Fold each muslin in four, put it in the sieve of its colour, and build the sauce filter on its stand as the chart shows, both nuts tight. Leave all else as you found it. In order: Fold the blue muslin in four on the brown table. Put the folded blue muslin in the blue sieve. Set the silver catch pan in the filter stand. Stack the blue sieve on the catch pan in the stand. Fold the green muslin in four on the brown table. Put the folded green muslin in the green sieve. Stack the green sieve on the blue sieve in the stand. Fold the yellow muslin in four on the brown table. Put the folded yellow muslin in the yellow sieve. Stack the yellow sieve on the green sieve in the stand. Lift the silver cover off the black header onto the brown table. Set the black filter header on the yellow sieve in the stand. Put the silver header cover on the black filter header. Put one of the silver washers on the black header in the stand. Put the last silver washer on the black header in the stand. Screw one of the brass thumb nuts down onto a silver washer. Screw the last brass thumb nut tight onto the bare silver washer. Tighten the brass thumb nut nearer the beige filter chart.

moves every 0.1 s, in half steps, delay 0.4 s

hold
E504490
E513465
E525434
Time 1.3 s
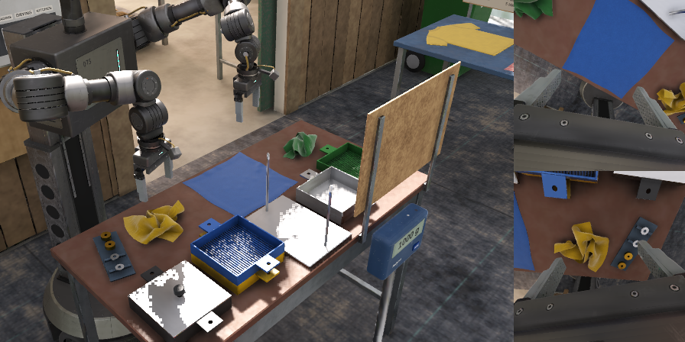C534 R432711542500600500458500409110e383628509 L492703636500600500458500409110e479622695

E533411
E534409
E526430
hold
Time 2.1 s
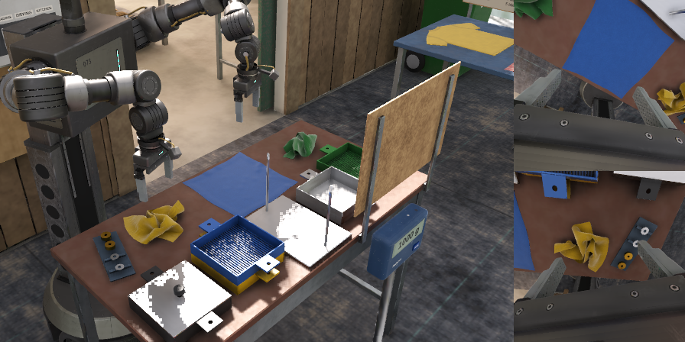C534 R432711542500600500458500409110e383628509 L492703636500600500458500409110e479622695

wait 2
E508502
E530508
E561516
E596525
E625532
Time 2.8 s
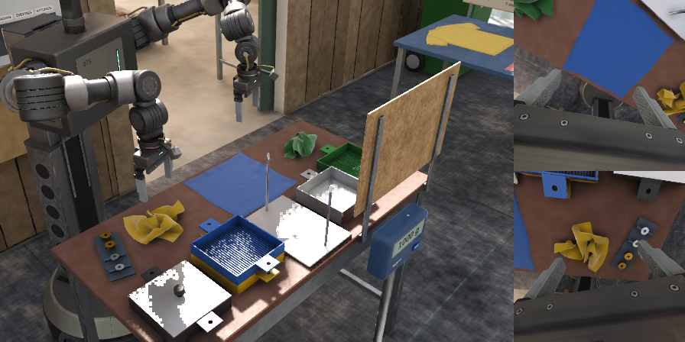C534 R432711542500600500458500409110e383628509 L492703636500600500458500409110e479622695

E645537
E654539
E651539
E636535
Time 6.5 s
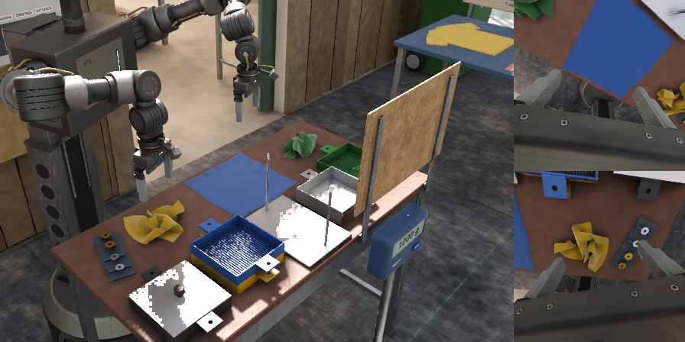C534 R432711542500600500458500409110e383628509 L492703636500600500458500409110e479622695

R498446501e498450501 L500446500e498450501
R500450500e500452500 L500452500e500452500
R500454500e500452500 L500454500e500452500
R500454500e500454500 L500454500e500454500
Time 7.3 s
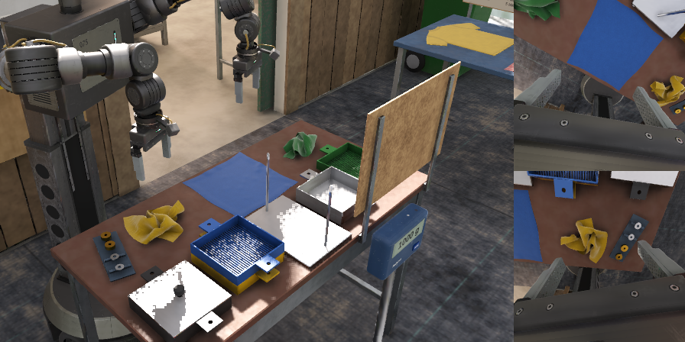C534 R432693542500600500458500409110e382612509 L492685636500600500458500409110e479606695

R500496500
hold
hold
hold
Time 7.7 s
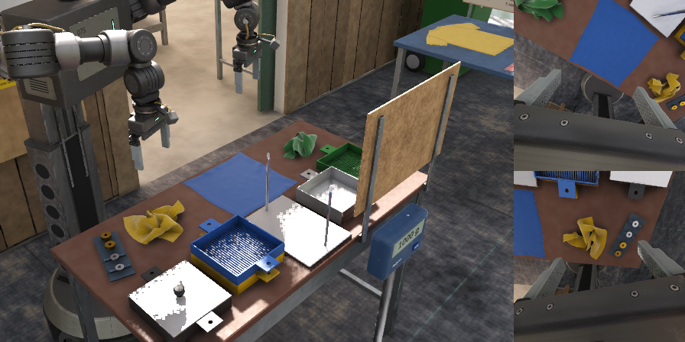C534 R432686542500600500458500409110e383604509 L492678636500600500458500409110e479598695

hold
B500500502
B500500508
B500500518
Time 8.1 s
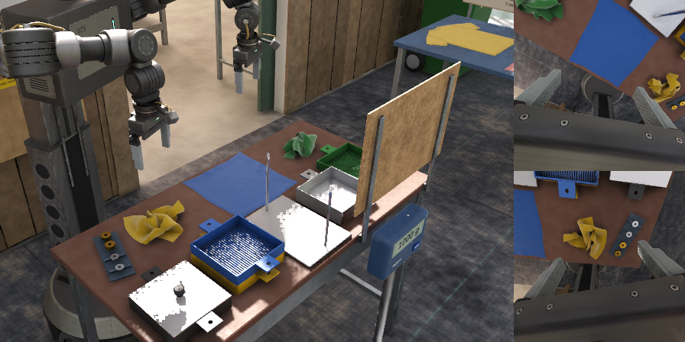C534 R432686542500600500458500409110e383603509 L492678636500600500458500409110e479597695

B500500529
R502498505 L501500506 B500500538
B500500547
B500500554
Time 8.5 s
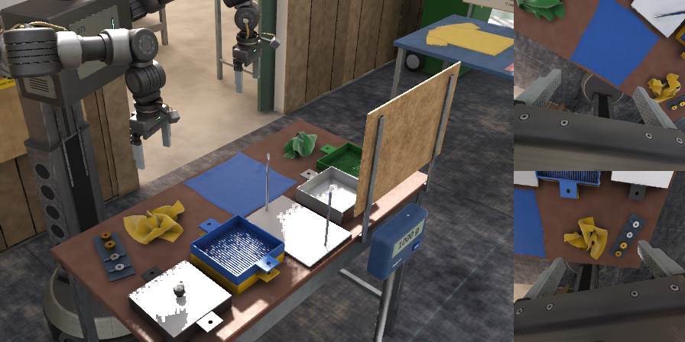C534 R433686542500600500459500409110e384603509 L492678638500600500459500409110e479597696

R501500502 L499498503 B500500562
B500500568
B500500574
L501500504 B500500578
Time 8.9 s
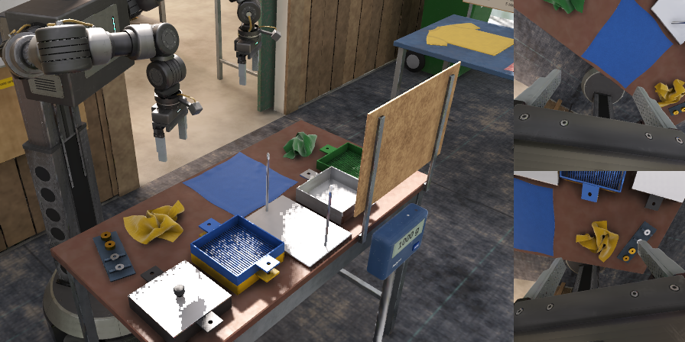C534 R446686554500600500470500405110e399603514 L493678655500600500470500405110e474597709

B500500581
R500498502 B500500584
B500500585
B500500585
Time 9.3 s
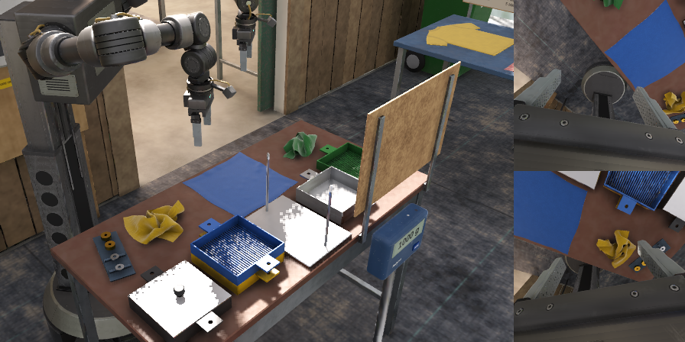C534 R464686575500600500490500401110e425603526 L489678684500600500490500401110e460597732

B500500583
B500500581
B500500578
B500500572
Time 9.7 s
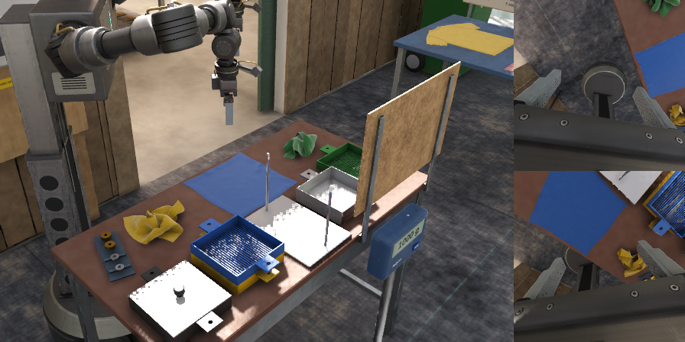C534 R479686605500600500514500401110e453603548 L477678717500600500514500401110e438597757

R499500497 B500500567
B500500560
B500500553
B500500545
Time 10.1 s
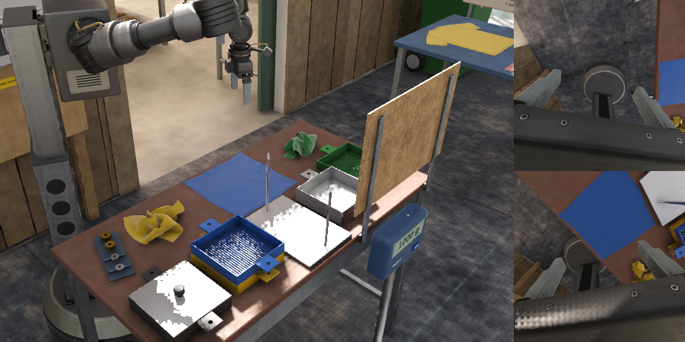C534 R487686637500600500536500407110e474603575 L459678745500600500536500407110e411597775

R499500497 L501498498 B500500535
L502498497 B500500527
B500500517
R501500496 L503500495
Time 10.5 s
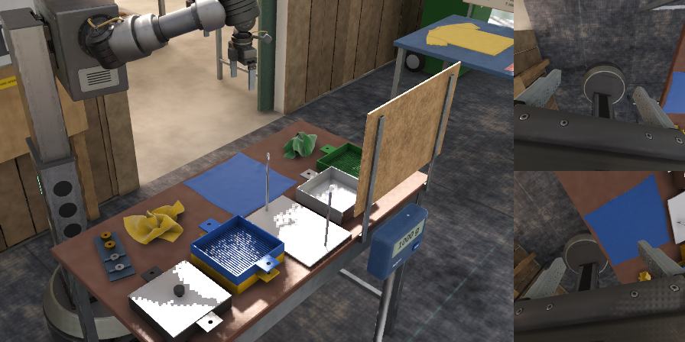C534 R487686660500600500552500414110e486603599 L442678762500600500551500414110e388597784

L502500497 B506500501
B518500499
B531500500
B542500500
